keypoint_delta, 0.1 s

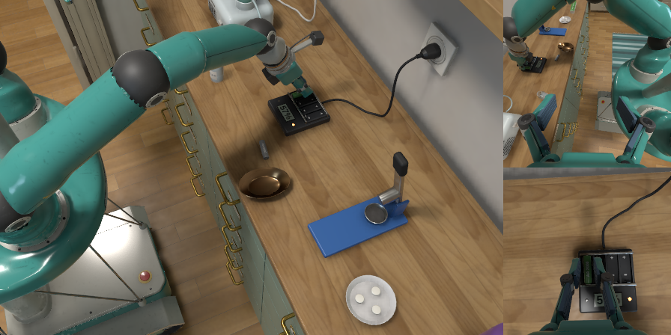R 125 853 773, 48 85 21, 40 0 -92, 22. L -317 615 809, 41 65 -64, -87 6 -49, 96. Camera 903, 0 84 53, 100 0 0

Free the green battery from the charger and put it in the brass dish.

R500505500501501499501501499 L500500500500500500500499500
